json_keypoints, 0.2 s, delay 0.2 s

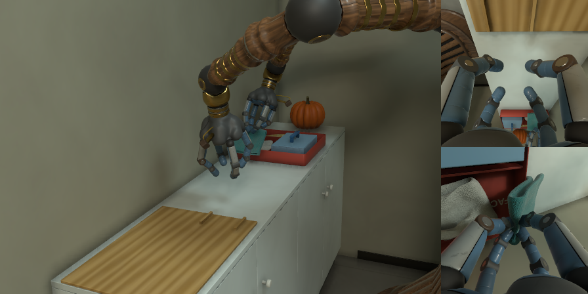R 796 -195 875, 20 45 -87, 69 57 45, 9, tips 0 -12 178, 19 3 179, 1 16 180, -15 -1 180. L 647 357 913, 0 -26 -97, 70 69 -18, 60, tips 0 39 179, 40 0 179, 0 -40 179, -40 0 179. Base. Camera 56 1579 1391, 43 -85 -29, -90 -44 -4
{"right": {"points": [772.0, -249.5, 978.9, 786.5, -203.5, 868.1, 806.1, -187.3, 881.1], "thumb": [0.0, -12.0, 178.2], "index": [19.3, 3.4, 179.4], "middle": [1.2, 16.3, 180.3], "ring": [-14.9, -1.1, 179.5]}, "left": {"points": [646.7, 387.8, 1029.3, 675.2, 384.3, 906.1, 619.1, 329.5, 920.5], "thumb": [0.0, 39.4, 178.9], "index": [39.8, -0.2, 179.1], "middle": [-0.1, -40.0, 178.5], "ring": [-39.7, 0.2, 178.7]}, "base": [0.0, 0.0, 0.000]}

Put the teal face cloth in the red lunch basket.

{"right": {"points": [771.9, -255.8, 976.2, 789.5, -206.1, 867.9, 803.4, -194.7, 877.3], "thumb": [0.0, 2.9, 169.4], "index": [-4.3, -0.3, 165.6], "middle": [-0.3, -10.0, 163.9], "ring": [9.9, -0.1, 163.9]}, "left": {"points": [646.8, 387.8, 1029.0, 675.3, 384.6, 905.8, 619.1, 329.6, 920.2], "index": [39.7, -0.2, 179.2], "middle": [0.1, -40.3, 178.5], "ring": [-40.5, 0.5, 179.0]}, "base": [0.0, -0.1, 0.000]}
